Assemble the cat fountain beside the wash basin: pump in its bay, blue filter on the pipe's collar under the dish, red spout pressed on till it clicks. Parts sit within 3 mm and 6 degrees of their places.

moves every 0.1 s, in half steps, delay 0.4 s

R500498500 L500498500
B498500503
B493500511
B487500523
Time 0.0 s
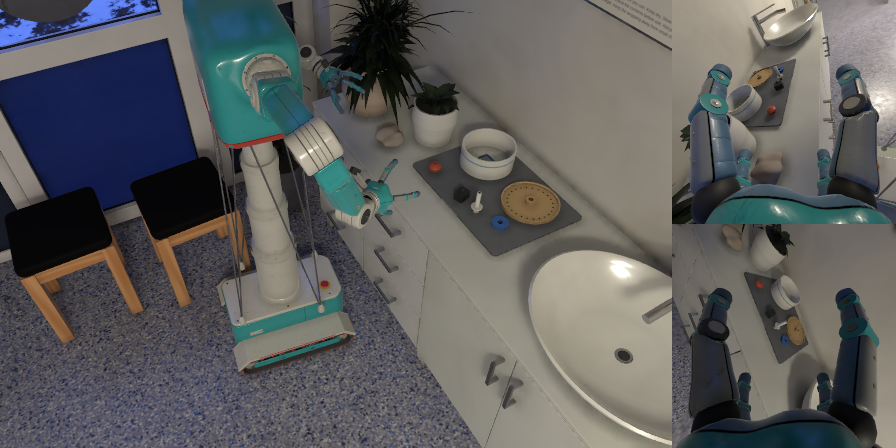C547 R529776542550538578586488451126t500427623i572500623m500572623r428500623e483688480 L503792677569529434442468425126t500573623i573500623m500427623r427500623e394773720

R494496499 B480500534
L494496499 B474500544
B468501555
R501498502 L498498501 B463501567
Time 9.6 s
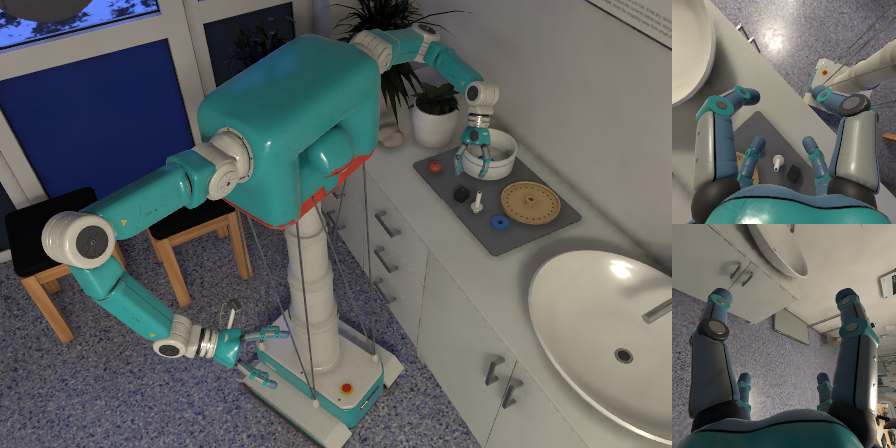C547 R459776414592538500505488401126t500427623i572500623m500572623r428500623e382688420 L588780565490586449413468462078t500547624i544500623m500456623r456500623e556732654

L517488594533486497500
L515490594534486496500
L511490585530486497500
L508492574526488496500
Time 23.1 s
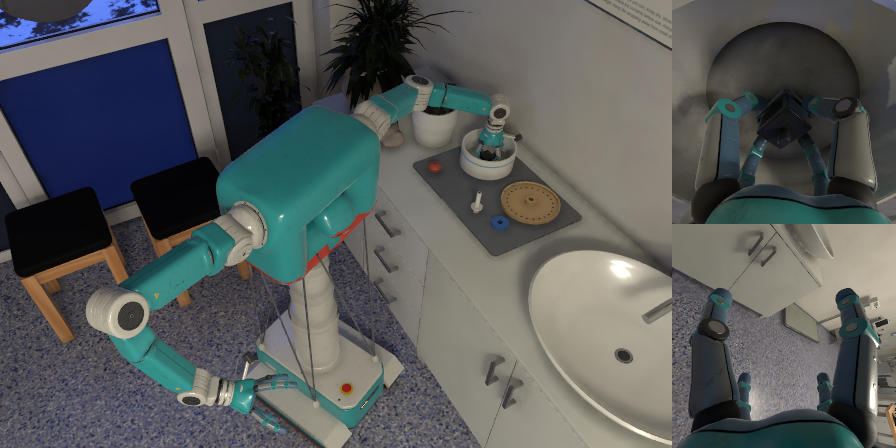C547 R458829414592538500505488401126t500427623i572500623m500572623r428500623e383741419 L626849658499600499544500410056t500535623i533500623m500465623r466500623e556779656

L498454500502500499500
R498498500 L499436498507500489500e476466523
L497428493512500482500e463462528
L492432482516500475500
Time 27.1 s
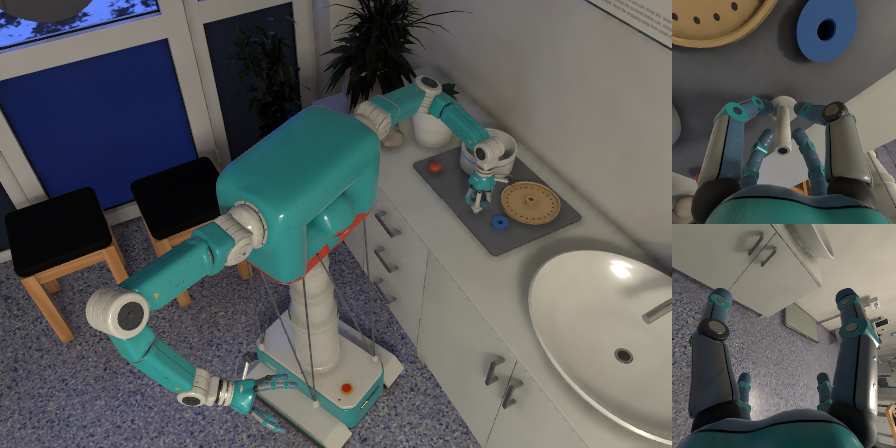C547 R458829414592538500505488401126t500427623i572500623m500572623r428500623e383741419 L607844597500600500544500410035t500523623i524500623m500475623r477500623e561778652

Lt500495500i495500500m500505500r506500499
Lt500495500i494500500m500505500r506500500
Lt500495500i494500500m500505500r505500500
Lt500497500i499500500m500506500r500500499
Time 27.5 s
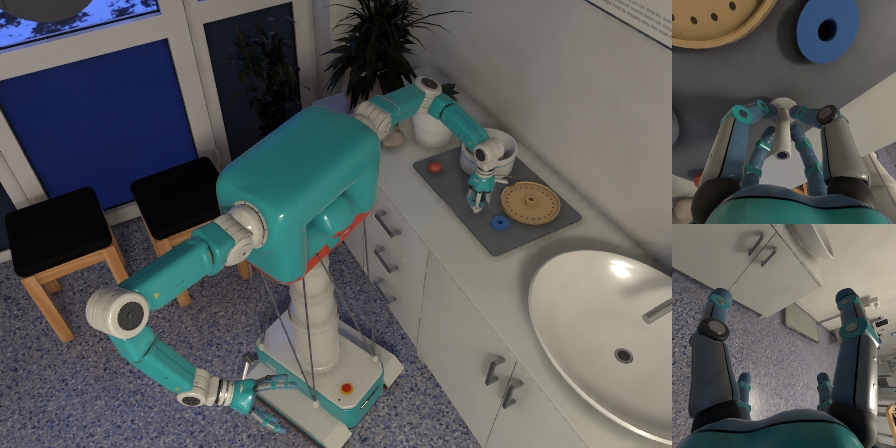C547 R458829414592538500505488401126t500427623i572500623m500572623r428500623e383741419 L607845597500600500544500410022t500517623i518500623m500481623r484500624e561778652

Lt500496498i493500496m500507497r507500496
Lt500490494i483500490m500516491r516500490
Lt500484489i475500484m500523484r524500484
Li475500484m500524484r524500484
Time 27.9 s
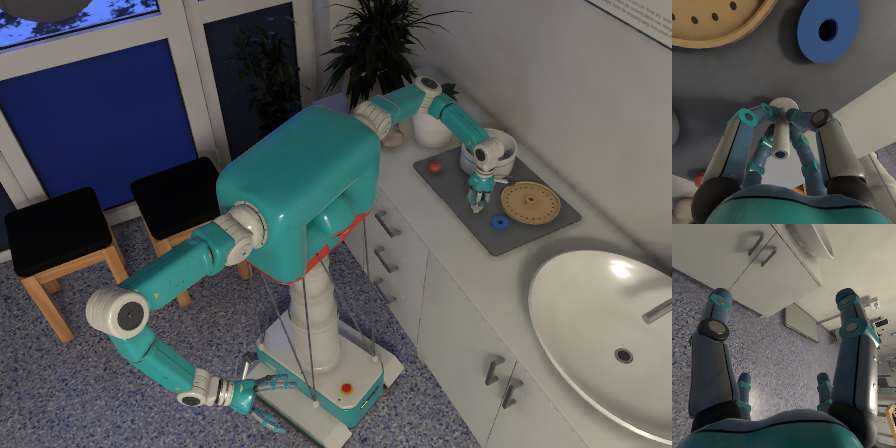C547 R458829414592538500505488401126t500427623i572500623m500572623r428500623e383741419 L607845597500600500544500410012t500512624i514500624m500486624r489500624e561778652

Li475500484m500523484
L500496500r522500485
L500486500
L500474500
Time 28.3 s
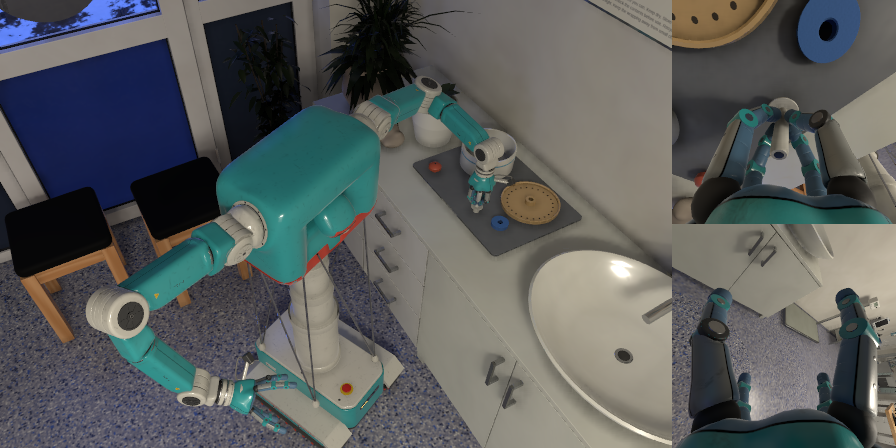C547 R458829414592538500505488401126t500427623i572500623m500572623r428500623e383741419 L607845597500600500544500410009t500510623i513500623m500487623r491500623e561778652

L500466500
L501458502
L503440513502500500500
L508424528e492454515
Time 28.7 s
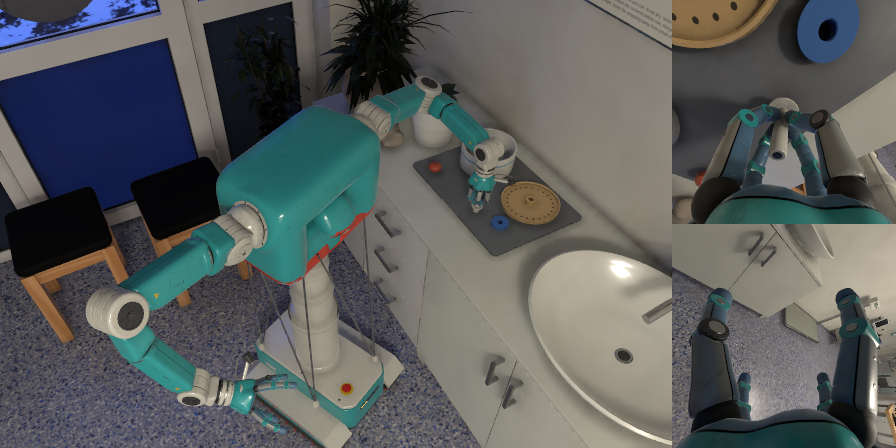C547 R458829414592538500505488401126t500427623i572500623m500572623r428500623e383741419 L607844597500600500544500410008t500509622i513500623m500488623r491500622e561778653

L515424549502500499500e481458520
L521436570e470472524
L525452586502500500500e468488521
L527470595
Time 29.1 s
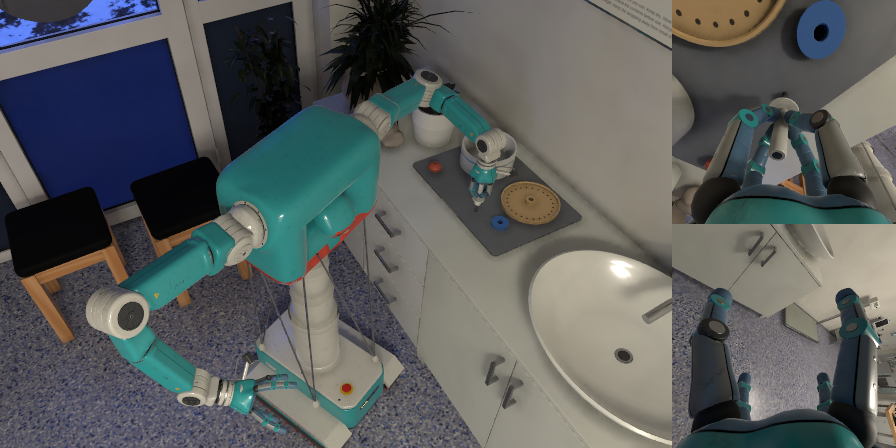C547 R458829414592538500505488401126t500427623i572500623m500572623r428500623e383741419 L607837597500600500544500410008t500509622i513500623m500488623r491500622e562771654

L529484597504500501500
L528490599
L528494599504500499500
L528498599i475500483r521500486
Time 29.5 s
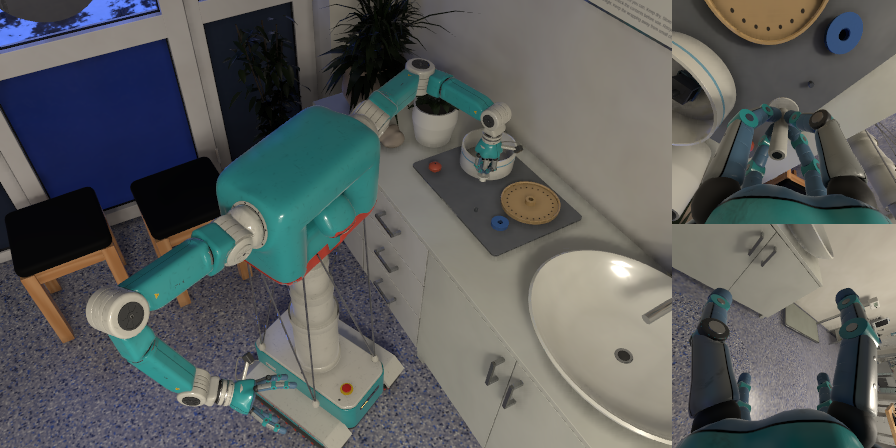C547 R458829414592538500505488401126t500427623i572500623m500572623r428500623e383741419 L612821612501600501544501410008t500509622i513500623m500488623r491500622e556765659

L529502597502500499500m501524483
L527506595
L523524577504500499500
L516542555
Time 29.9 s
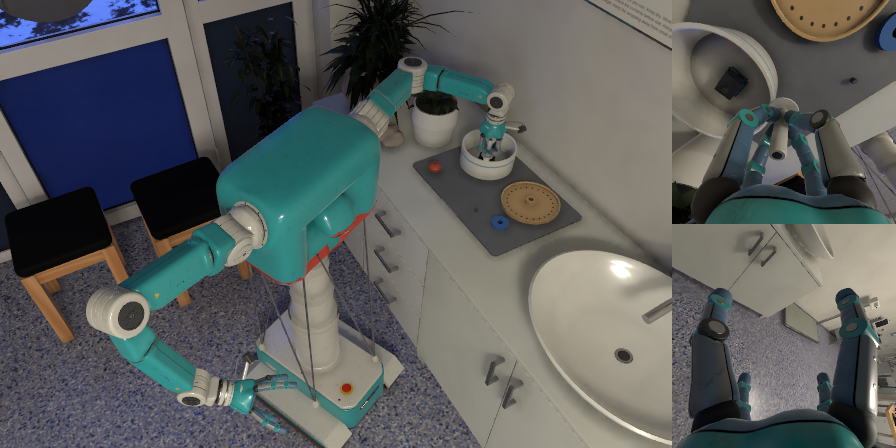C547 R458829414592538500505488401126t500427623i572500623m500572623r428500623e384741419 L618819634500600503544503410008t500509622i513500623m500488623r491500622e551765661

L510542529
L504532511
L500516502
hold
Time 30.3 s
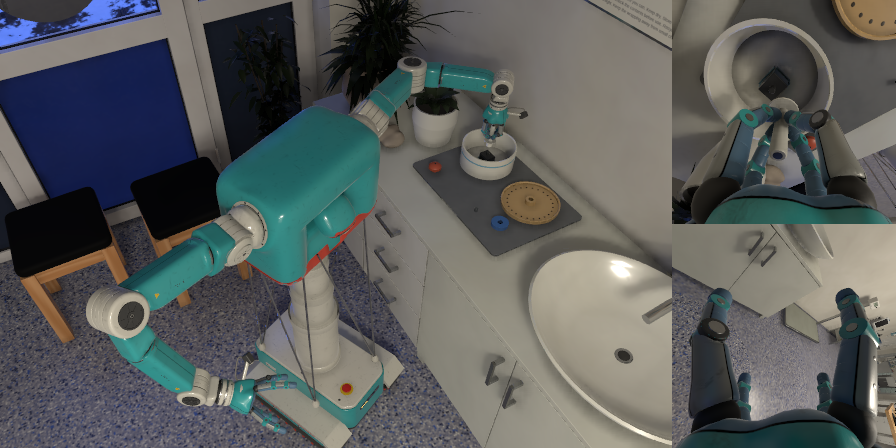C547 R458829414592538500505488401126t500427623i572500623m500572623r428500623e383741419 L624822653501600505544504411008t500509622i513500623m500488623r491500622e552765661

hold
hold
L500500500
L500504500
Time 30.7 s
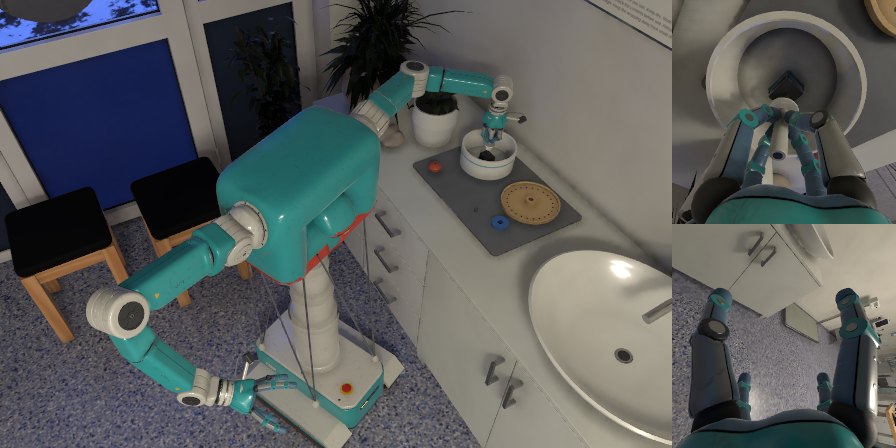C547 R458829414592538500505488401126t500427623i572500623m500572623r428500623e383741419 L626829657501600506544504411008t500509622i513500623m500488623r491500622e553768660

L500506498
L500508498
L500508500
L500508500
L500508500
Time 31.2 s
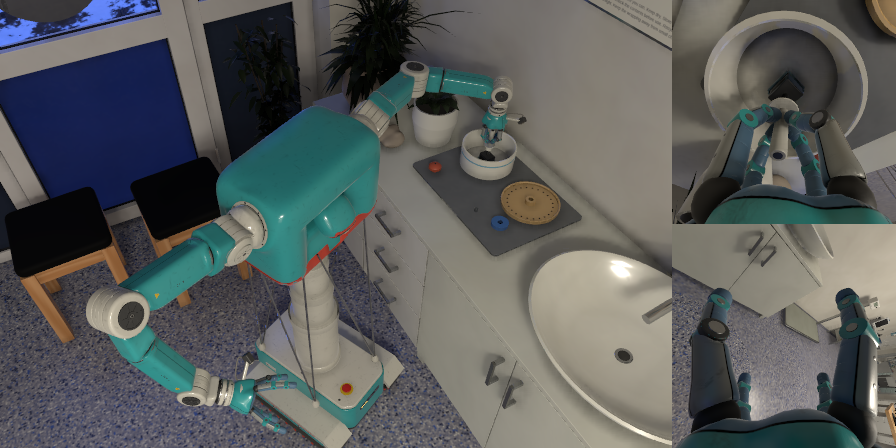C547 R458829414592538500505488401126t500427623i572500623m500572623r428500623e383741419 L626830657501600506544504411008t500509622i513500623m500488623r491500622e553768660

L500508502t500487492i475499484m501524484r521499487
L500508502i475499484m501524484r521499487
L500508500i475499484m501524483r521499487
L498508500i475499483m501524483r521499486
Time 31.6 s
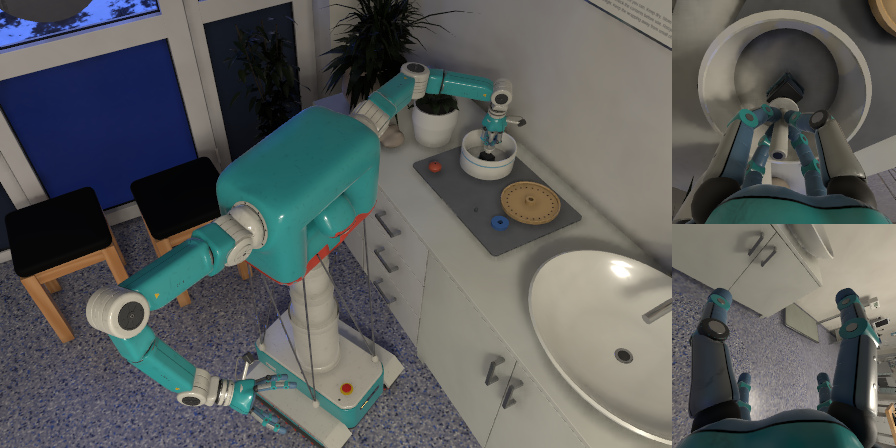C547 R458829414592538500505488401126t500427623i572500623m500572623r428500623e383741419 L626832657501600506544505411008t500509622i513500623m500488623r491500622e553770660

L498508500i475499483m501524483r521499486
Li475499484m501524484r521499487
L500500500i475499484m501524484r521499487
L500500500i475499484m501524483r521499487
